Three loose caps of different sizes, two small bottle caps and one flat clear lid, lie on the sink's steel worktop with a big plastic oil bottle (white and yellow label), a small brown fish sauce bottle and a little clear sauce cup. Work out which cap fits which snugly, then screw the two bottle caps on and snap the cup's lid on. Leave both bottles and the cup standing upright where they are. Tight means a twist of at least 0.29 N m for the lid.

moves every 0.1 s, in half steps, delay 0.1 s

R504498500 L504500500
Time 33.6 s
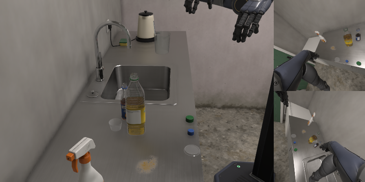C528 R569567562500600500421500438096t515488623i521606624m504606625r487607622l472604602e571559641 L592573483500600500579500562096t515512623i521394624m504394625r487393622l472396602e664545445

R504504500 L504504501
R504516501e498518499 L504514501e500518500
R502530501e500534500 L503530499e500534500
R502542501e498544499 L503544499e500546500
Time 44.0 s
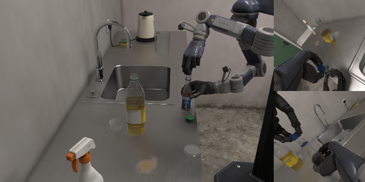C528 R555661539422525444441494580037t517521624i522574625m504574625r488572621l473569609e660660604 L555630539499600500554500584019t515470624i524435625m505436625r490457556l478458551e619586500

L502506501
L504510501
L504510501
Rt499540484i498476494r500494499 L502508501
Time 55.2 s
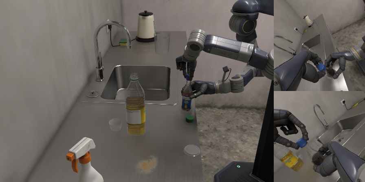C528 R555661539421525444441495581037t515521624i522573626m504573625r487572621l473569609e660660604 L554637538501600501517501401017t520469624i525434626m506441625r489457556l478458551e624601482

hold
L504496501500504500500
L504496500500506500500t490465483i496523491
hold
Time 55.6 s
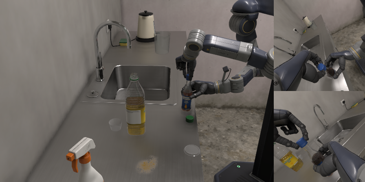C528 R555661539421525444441495581037t515521624i522573626m504573625r487572621l473569609e660660604 L554637538501600501515501401016t520469624i525434626m506440625r489457556l478458551e623601483

Lt489465483
hold
hold
L504496501500512500500
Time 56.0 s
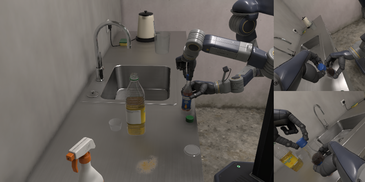C528 R555661539421525444441495581037t515521624i522573626m504573625r487572621l473569609e660660604 L554637538501600501514501401016t519469624i524434626m506440625r489457556l478458551e623601483

L504496501500522500500
L502496501500524500500
L502496501500524500500
L504496501500524500500
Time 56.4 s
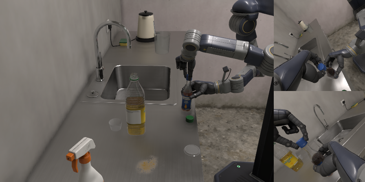C528 R555661539421525444441494581037t515521624i522573626m504573625r487572621l473569609e660661604 L554637538501600501502501400016t519469624i524434626m506441625r489457556l478458551e622599487

L506496502500524500500
Ri499480494r501495499 Lt513474488i497520493m499511495
Lt513489497i499508498m499512496l500500499
Lt512495499i499504499m499512495r500499500
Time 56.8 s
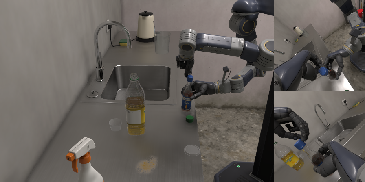C528 R555661538422525443440494580037t513519624i522571626m505573625r488573621l473569609e660661604 L554637539501600501489501401000t506447616i523449622m507442624r489457556l478458551e620597494

Rt502542484m499488497 L502500494498500499500t505517508i501494503m499501500r500500502l501501502
L502500494t505517508i501493504m499500500r501502507l501502506
Lt506516507i502492504l501502506
Rt504543484i498482495r500495499 Lt506515506i500497501
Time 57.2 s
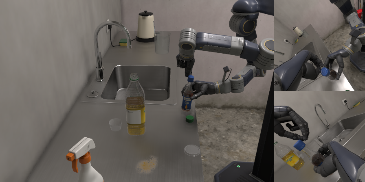C528 R555661537422525443440494579038t512519624i523571626m504573625r488573621l473569609e660661604 L555636539501600501488501401000t511454621i524442626m506441626r490459560l478460554e620596495

Lt505515504i500501499r500500502
R500500500500500500500 L502500501500500500500t505516504r500500502l500500502
R499500502 Lt505516504
Rt507543484 Lt504513503r500500502
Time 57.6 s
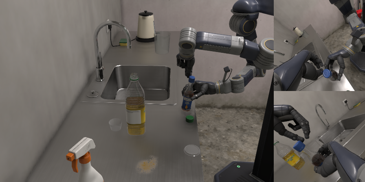C528 R555660537422525442439493579037t510519624i522570626m504573625r488573621l473569609e660661604 L555635540501600502487502401006t515463624i524442625m507442625r490459564l478461558e619596495

Lt503510502r500500502l500500501
Rt509543484r500495499 L502504494
L501500496t502514501i500494500m500495500r500501501l501500501
Rt510544484 L497490503t502515501m500494500
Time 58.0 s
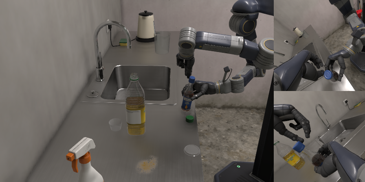C528 R555660537422525442439493579038t510519624i522570626m504573625r488574621l473569609e659661604 L554635540501600502487502401010t516467625i524442625m507442625r490459566l478461559e619596495

L495480507498494499500t502514500m500495500
Rt510544483 L499476502498482499500t503518499i500490500m500490500
L502478494498464499500t503519498i500488500m500488500
Ri499480494 L504488489500446500500t500508499
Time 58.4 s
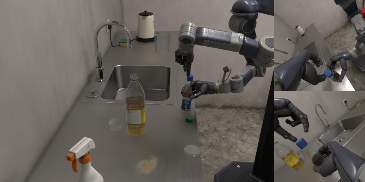C528 R555661538422525443440494579037t516521624i521573626m503573625r488572621l473569609e660661604 L553630541501600501501501400043t518488625i524430625m507429625r490460566l479460559e620595492

L508494490499434502500t497496500e532522412
R504496500t504541483i499478493m501487496 L509498493499426502500t497491500i500498500
L508498495500424500500t498493500
L508498495500422500500
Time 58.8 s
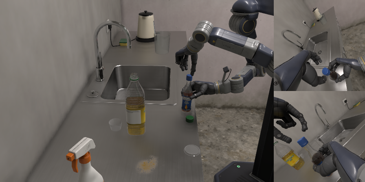C528 R555661537422525443439494579037t517521624i521573626m503573625r488572621l473569609e660660604 L554630539500600500552500414044t515484624i524424625m507424625r490460566l479460559e627599475

L507498494500422500500e521480463
L505498493500422500500t500499500e513470477
L505498493500422500500e506466490
L507498494500422500500e499464502
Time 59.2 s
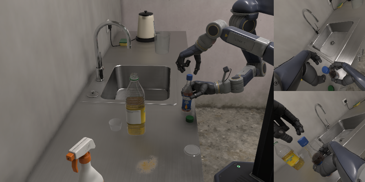C528 R555661537422525442439494579037t517521624i521573626m503574625r488572621l473569609e660660604 L555630537500600500587500451043t515483624i524424625m507424625r490460566l479460559e630595469

L507496494500422500500e492462516
L507498494500422500500e484464530
Rt502541484m501486496 L505498493498422499500
L505496493498430499500
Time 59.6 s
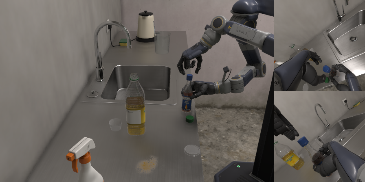C528 R555661537422525442439494579037t517521624i521573626m503574625r488572621l473569609e660661604 L555630536500600500600500508043t515482624i524424625m507424625r490460566l479460559e628587472

L506498496500442500500
L505498498500464500500
hold
hold
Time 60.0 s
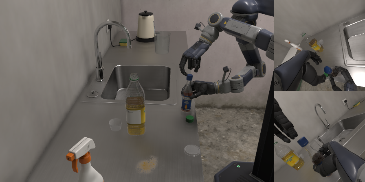C528 R555661537422525443439494579037t516521624i521573626m504574625r488572621l473569609e660661604 L556629535500600500591500542043t515482624i524424625m507424625r490460566l479460559e625585481

hold
hold
hold
L504500501
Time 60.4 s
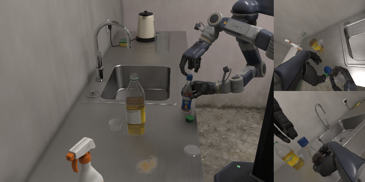C528 R555661537422525443439494579037t516521624i521573626m504574625r488572621l473569609e660661604 L556629535500600500591500542043t515482624i524424625m507424625r490460566l479460559e624584481

hold
L504500501
Rt501541484
hold
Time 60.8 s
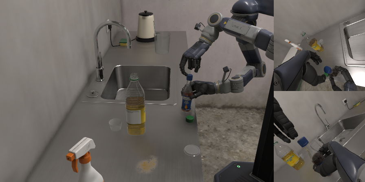C528 R555661537422525443439494579037t516521624i521573626m504574625r488572621l473569609e660661604 L556629535500600500591500542043t515482624i524424625m507424625r490460566l479460559e624585481

hold
L505510510
L507524522499502502500t500496500i500504500m500505500
L506534517t500488500i500512500m500512500
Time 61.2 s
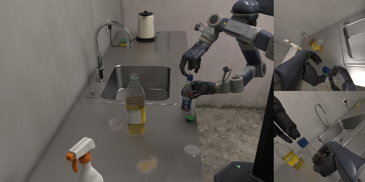C528 R555661537422525443439494579037t515521624i521573625m504574625r488573621l473569609e660661604 L556631536500600500591500542043t515482624i524424625m507424625r490460566l479460559e624585482

L504532506i500512500m500512500e497514501
L503520499502500501500t500489500i500513500m500513500e502502494
L503506499i500506500m500503500e501498496
Lt501493498i499503499m499503498e501502498
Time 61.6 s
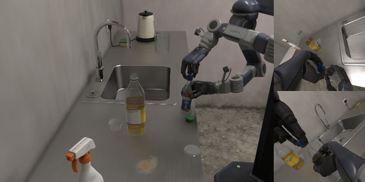C528 R555661537422525443439494579037t515521624i521573625m504574625r488573621l473569609e660661604 L556636538499600500591501541021t515473625i524437626m507437626r490460566l479460559e624587482

Lt502476491i498509496m499509495r500500498l500500498
Lt504463483i497516493m499517491r500500497
Lt505461481i497519492m499519491l500500497
L501500498t505461481i496521492m499521490r500500497
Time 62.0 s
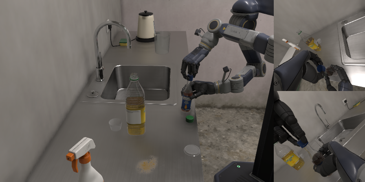C528 R555661537422525443439494579037t515521624i521573625m504574625r488573621l473569609e660661604 L556637538499600500591501541019t515470624i524437625m506436625r491460564l479460558e624587482

L497500497r500500497l501500498
L496500494l501499498
L496500494r500500497l500499498
hold
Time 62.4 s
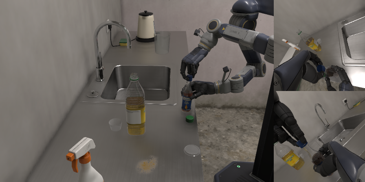C528 R555661537422525442439494579037t514521624i521573625m504574625r488573621l473569609e660661604 L555637537499600500591501541018t515470624i522437625m505437625r491460561l479460555e624588482

Lr500500497l500500498
hold
Lr499499498l500499498
L501500498500502500500
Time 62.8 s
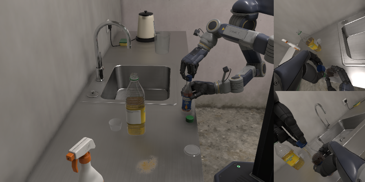C528 R555661537422525442439494579037t514521624i521573625m504574625r488573621l473569609e660661604 L555637537500600500591500541018t515470624i522437625m505437625r491460558l479460553e624588482

L501500498500516500500
L503500497500530500500t504462481r500498499l500499499
L503500497500532500500
L503500499500528500500
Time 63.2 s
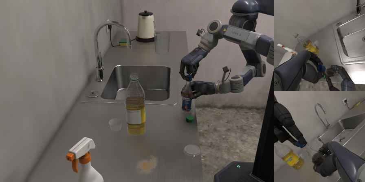C528 R555661537422525443439494579037t515521624i521573625m504574625r488573621l473569609e660661604 L555637537500600500596500527018t517470624i522436626m505438625r490459557l478458551e625588479

L503500499499522502500t500462482i498523491m501519491r500499499
L502500501499520502500
L502500501500520500500
Rt503541483m501486495r500497500 L502500501500520500500t495462482m499517491e507498488
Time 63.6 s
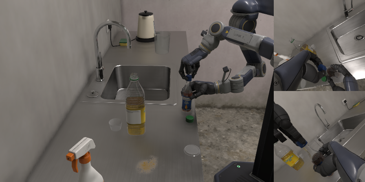C528 R555661538422525443440494580037t515521624i521573625m503574625r488572621l473569609e660661604 L555637537500600500599500511018t522470624i522436626m507439625r490457556l478458551e627590475

L504500501502520501500t493463482
L504500501502520501500t491463483i498522491m499516492
L502500501500520500500
L502500501500520500500t490464483m500515492
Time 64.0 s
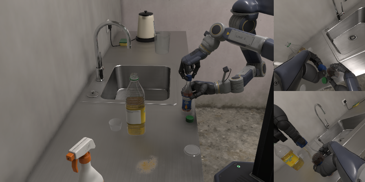C528 R555661538422525443440494580037t515521624i521573625m503574624r488573621l473569609e660661604 L555637536500600500600500498017t523470624i522435626m506440625r490457556l478458551e628590472

L502500501502520501500
L504500501502520501500t488464483i499523491
L504500501500520500500
L504500501500518500500
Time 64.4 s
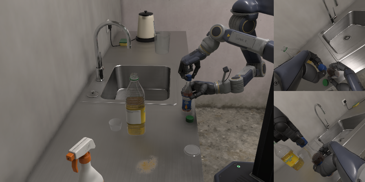C528 R555661537422525443440494580037t516521624i521573625m503574624r488572621l473569609e660661604 L555637536500600500599500484017t522470624i523435626m506440625r490457556l478458551e629592470

Lt487464482i497522491m500513493
hold
hold
L504498501t493482494i498511497m500506497
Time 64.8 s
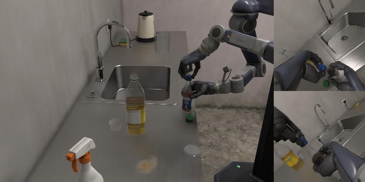C528 R555661538421525444440494580037t516521624i521573625m503573624r488572621l473569609e660661604 L555637536500600500598500479017t522470624i526436626m506441625r490457556l478458551e630593469

Lt501500500i499500500m500501500
Lt500501500i499498500m500498500
Lt499502500i500497500m500496500
Rt501541483m501486497r500496500 Lt498503500i500496500m500495500
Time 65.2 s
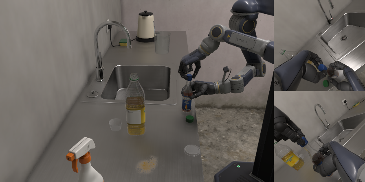C528 R555661537422525443440494580037t516521624i521573625m503573624r488572621l473569609e660661604 L555637537500600500598500479021t524473624i525433626m506440624r490457556l478458551e630593469

Lt496507500i500493500m500490501r500501502l500501501
Lt494515500i499488500m500483501r500502506l501502505
Rr500494499 Lt492515499r500501504l500502503
L503498499t495508500i499494499r500501503l501502505
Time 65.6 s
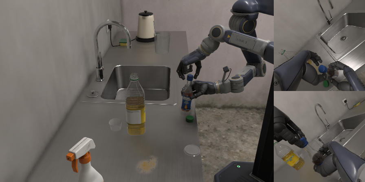C528 R555661537422525443439494579037t514521624i521573625m504574625r487573622l473569609e660661604 L555637536500600500598500478043t519483624i524424626m506426626r490459559l479459554e630593469

Lt498501500r500501505l500501504
L503498499t500497501m501500500
Lr500500504
Ll500500501
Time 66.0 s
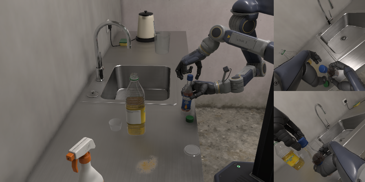C528 R555661537422525443439494579037t514521624i521573625m504574625r487573622l473569609e660661604 L555636536500600500598500478051t515487624i524420625m506421626r490460565l478461558e630593469

L502498501i500501500
R500486500 L502484501l501500501
R494464500e494504498 L502458501e499476502
R468458505500498500500e477512483 L505444482507494505500t499509500i500492501m500491500e513474483
R431476508e457524473 L510448450516480515500t499517500i500483501m500483500
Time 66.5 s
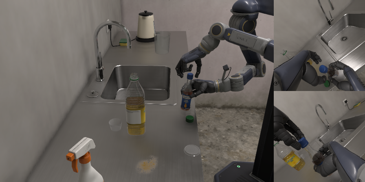C528 R554658537422525442439494579037t514521624i521573625m504574625r487573622l473569609e659661604 L555632536500600500598500478050t516486625i524421625m507421626r490460566l479461559e630590469

R403490508501496498500 L515462416524468522500t500524499i500480501m500476500
R389496509501494498500 L517480395530460529500t500519498i500485499m500481499
R387496510501494498500 L520492388533454530500i500490498
R388496513501494498500 L521494390535454531500e596564434
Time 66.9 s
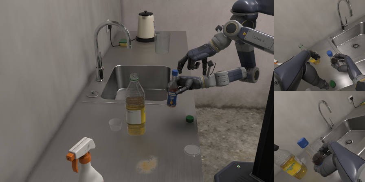C528 R534655539424526440437495577037t514521624i521573625m504574625r487573622l473569609e646666598 L556624520483597515598517501095t515509624i524400626m507398626r490460566l479461559e642593455

R387496515501494498500t504541484r500493498 L520492392533454532500e594570450
R387498515501496496500 L519494394533454532500e589580468
R386498512501496496500 L517496393533454532500i500499500e583590485
R384496511501496498500 L518496391533454532500e577596502
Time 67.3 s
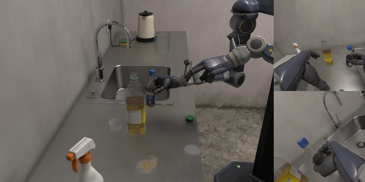C528 R506655542428528437433495574037t514521624i521573625m504574625r487573622l473569609e619668595 L559622493449582528582535546096t515512623i524395624m507394625r490460566l479461559e667613442

R384496511501494498500 L517496393533454532500e566596517
R385496514501494496500 L517496393533454532500e555594530
R389496515501496496500 L517498395533454532500e542590542
R394496513501496498500 L517496395533454532500e526582549
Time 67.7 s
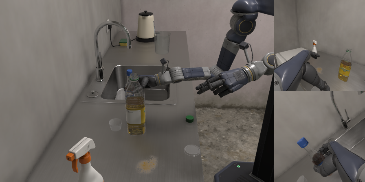C528 R484655544431530434430496571037t514521624i521573625m504574625r487573622l473569609e602664596 L560621472426562525555535575096t515512623i524395625m507394625r490460566l479461559e678629446

R410502511501496498500 L516496397533454532500e512570552
R435512507 L516498397535454533500e498558549
R463522503 L515498401533454532500e487544544
R485532501 L513496404529456530500e478530534
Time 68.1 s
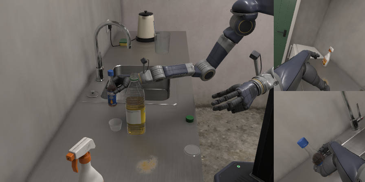C528 R462657546433531432428497569037t514521624i521573625m504574625r487573622l473569609e585655596 L563619445406534506513519597096t515512623i524395625m507394625r490460566l479461559e681647459

R500528500500500500500 L511496421525464525500
R504514500 L510498442521472519500
L507496464512482513500
R504502501501500498500
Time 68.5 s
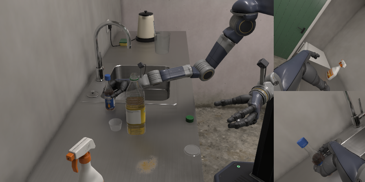C528 R461661546433531432428496569037t514521624i521573625m504574625r487573622l473569609e585655594 L564618430403520488489502599096t515512623i524395625m507394625r490460566l479461559e678649462

hold
L502500501
hold
R502498501500500500500
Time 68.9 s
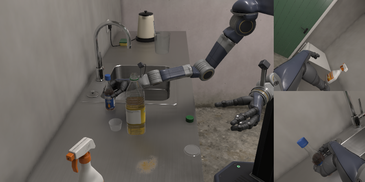C528 R461661546434531432428497569037t515521624i521573625m504574625r487573622l473569609e585655595 L564618428403517486485500599096t515512623i524395625m507394625r490460566l479461559e677650463

hold
hold
hold
hold
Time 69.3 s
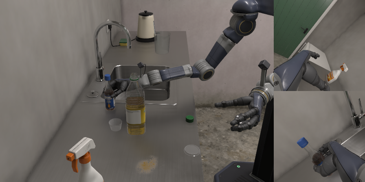C528 R461661546434531432428496569037t515521624i521573625m504574625r487573622l473569609e585655595 L564618428403518486485500599096t515512623i524395625m507394625r490460566l479461559e677650463

hold
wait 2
Rt502530490i499484496m501490497r501495499
R504500501t500509498i500495499m500497499r500499500
R504502501t500499500i500501500m500501500r500501500l500501500
